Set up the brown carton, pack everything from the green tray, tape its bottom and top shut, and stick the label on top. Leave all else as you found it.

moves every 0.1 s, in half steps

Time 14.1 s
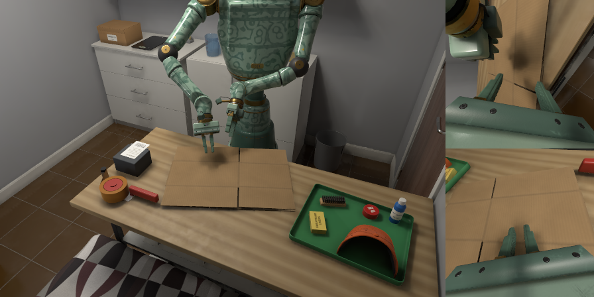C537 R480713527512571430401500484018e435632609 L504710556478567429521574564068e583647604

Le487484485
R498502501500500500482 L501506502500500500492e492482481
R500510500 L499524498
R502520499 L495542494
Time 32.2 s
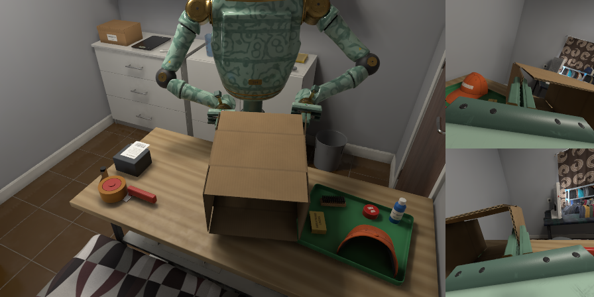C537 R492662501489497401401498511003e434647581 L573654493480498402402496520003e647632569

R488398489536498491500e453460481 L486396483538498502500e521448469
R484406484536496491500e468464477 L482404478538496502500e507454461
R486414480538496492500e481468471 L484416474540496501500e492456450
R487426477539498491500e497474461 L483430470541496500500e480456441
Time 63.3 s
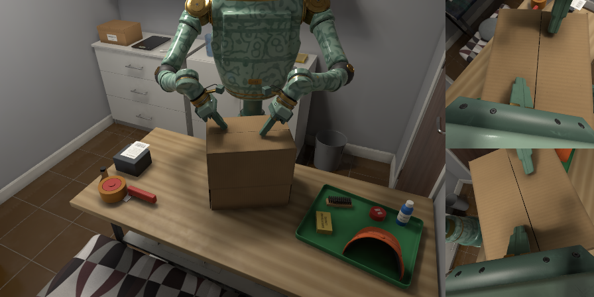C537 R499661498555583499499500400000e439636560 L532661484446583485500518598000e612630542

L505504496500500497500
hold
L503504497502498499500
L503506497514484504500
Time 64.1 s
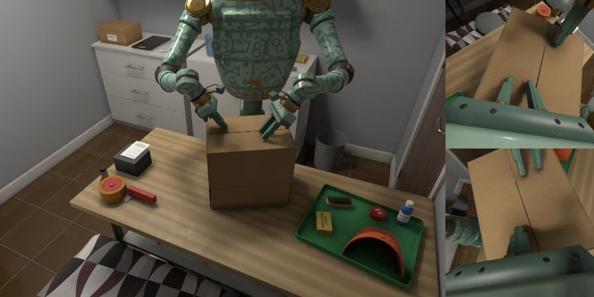C537 R499661498555584499499500400000e439636560 L533660484439579492479493598039e612630542

L491502523508470519526
L485500528500470518500
L485502523496468517523
L478502523492470519500
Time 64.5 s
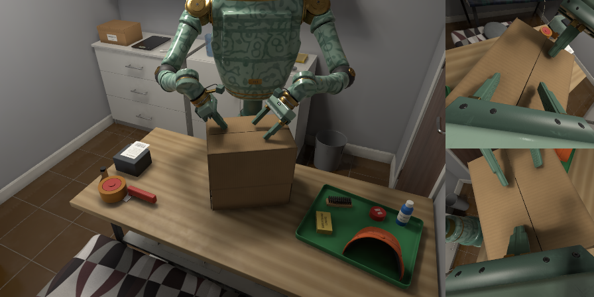C537 R499661498555584499499500400000e439636560 L530659489432570478459489591088e617638551

L481504518488470520500e497552557
L485504510484474516500e490550557
L490506503480482511500
L494508499482490507500
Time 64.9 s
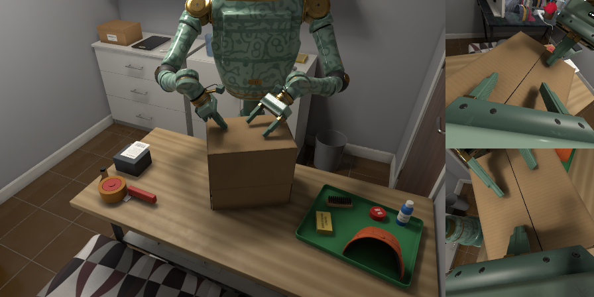C537 R499661498555584500499500400000e439636560 L527660491431558457445495583088e616647562

L497508500487496503500
L497506500494498499500
hold
hold
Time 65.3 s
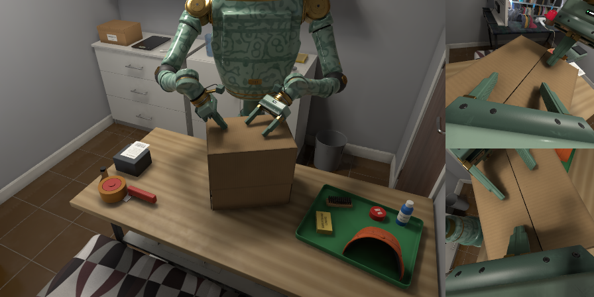C537 R499661498555584500499500400000e439636560 L527660492431554452443501582088e616650565

hold
R487488497
R471476496500500503515
R442472483502504512500 L500506500
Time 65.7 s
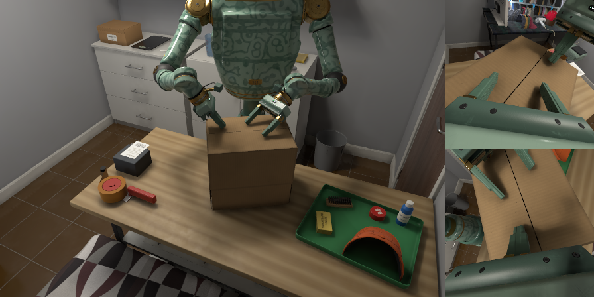C537 R496659497554584499499500400000e437634560 L527660492431554452443501582088e616650565

R416478471505508522540 L500508500502500499500
R399494456510512534500
R391512450510514541525e495450465
R382516452511516548500e502456467
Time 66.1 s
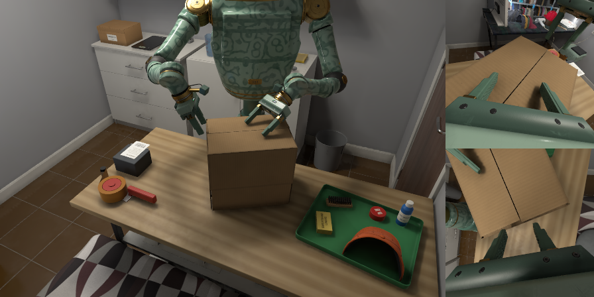C537 R475657489534594501490505401066e432624554 L527660492431554452443501582088e616649565

R380514464511518551500e501458470
R374508477511518554500e498458478
R372502489512518555500e496460483
R370498503512518555500e493468488
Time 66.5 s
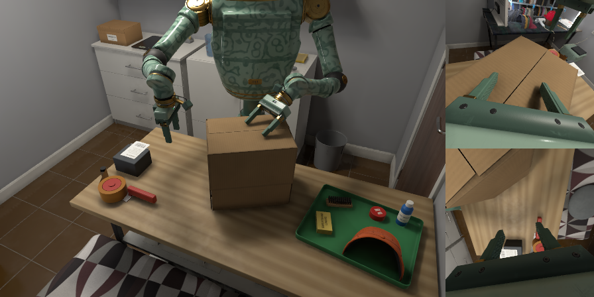C537 R449659484498600508475507403065e432615549 L527660492431554452443501582088e616649565

R367494511512520558500e491476495
R372490515512518555500
R385490515511516551500
R414492512509512539500
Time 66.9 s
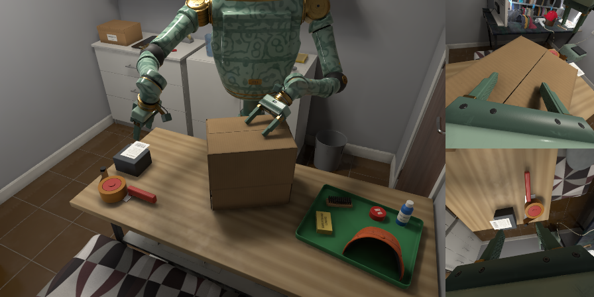C537 R422657487462591519461503408065e431610548 L527660492431554452443501582088e616650565

R447494508506508526500
R475498505503504513500
R493500501
hold
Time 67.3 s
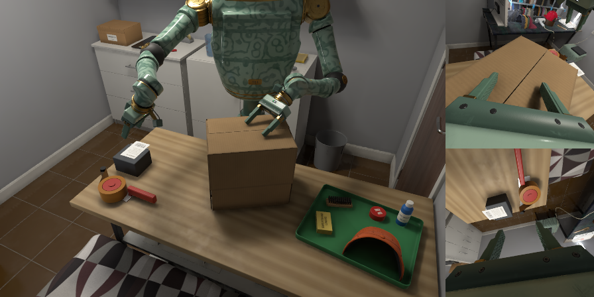C537 R415656488453585523457500410065e431609547 L527660492431554452443501582088e616650565

hold
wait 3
R502502499
hold
hold
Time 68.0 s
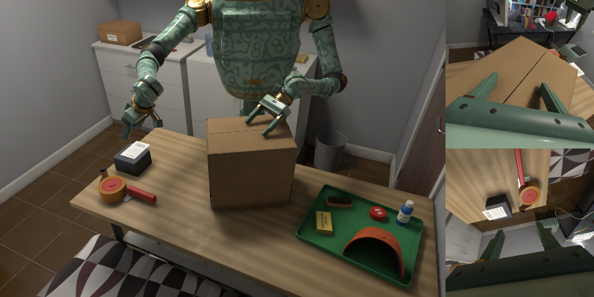C537 R415656488453585523457500410065e432609547 L527660492431554452443501582088e616650565

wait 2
R500504500
R500510500e497512503 L500506497e499506493
R500514500e496518501 Le500512490
R500518500e496522501 L500506500e500516490
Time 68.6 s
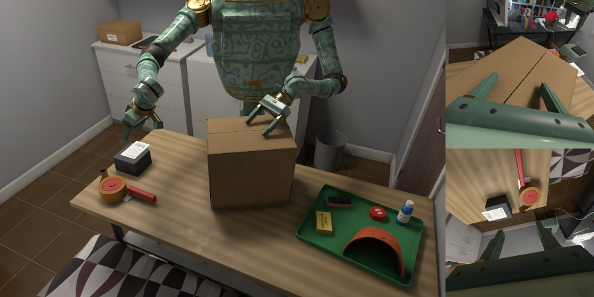C537 R415658488453585523457500410065e431612547 L527660491431554452443500582088e616651564

R500522500e496524501 Le500518490
R500528500e494528499 Le499522486
R500532500e494532499 Le499526483
R499534498e494536499 Le499528480
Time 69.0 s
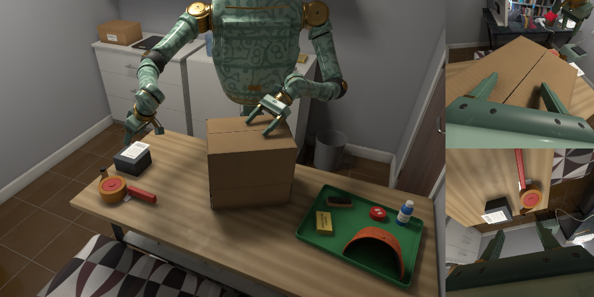C537 R415664488453585523457500410065e430618547 L527660492431554452443501582088e616656562

R499536498e492538499 Le498528478
R500540500e492540499 Le498530476
R500542500e492540499 Le498530476
R500542500e492540499 Le498530476
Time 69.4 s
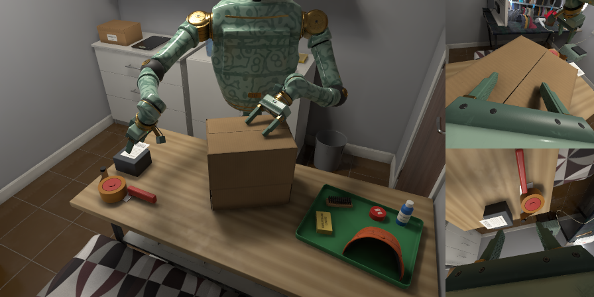C537 R415673488453585523457500410065e429626546 L527660492431554452443500582088e616662557

R500542500e490540498 Le497528474
R500544500e490540498 L500506500e498528473
R500544500e490540498 Le497528471
R500544500e489538496 Le496526470
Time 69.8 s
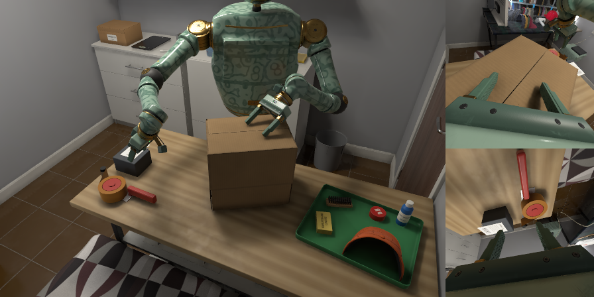C537 R415683488453585523457500410065e427635546 L527660492431554452443501582088e616668552

R500542500e487536497 Le494526468
R500538500e487534497 L499506498e496524467
R500536500e486534496 Le496524467
R500534500e486530496 Le496522467
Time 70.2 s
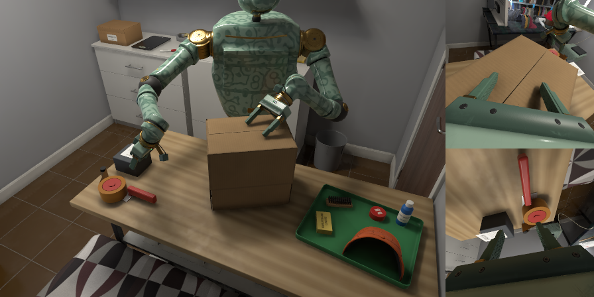C537 R415691488452585523457500410065e424643545 L527660492431553452443501582088e616674545

R502530499e489526496 L499506498e494518471
R500526500e490520498 L499506498e495514475
R500522500e490516498 Le496510480
R500518500e493512498 L499506498e496508483
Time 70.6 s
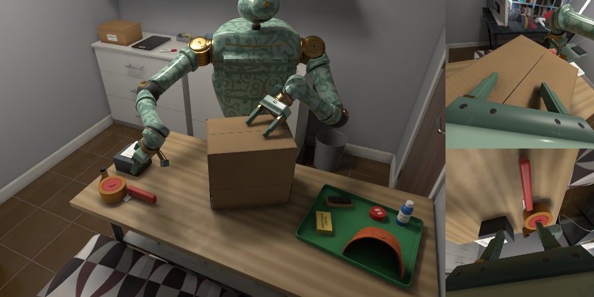C537 R415697488453585523457500410065e422647545 L527660492431553452443501582088e615677540

R500514500e494508499 L499508498e495506488
R500508500e494502499 Le496504493
Re497498500
hold
